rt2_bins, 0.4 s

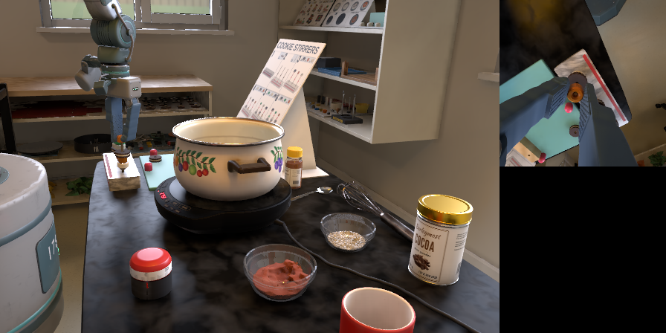R 291 354 124, -3 3 -100, -70 72 4, 20. Base. Camera 284 -710 397, 29 90 -32, 95 -30 2

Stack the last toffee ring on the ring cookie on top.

0 128 128 111 128 128 128 210 128 128 128
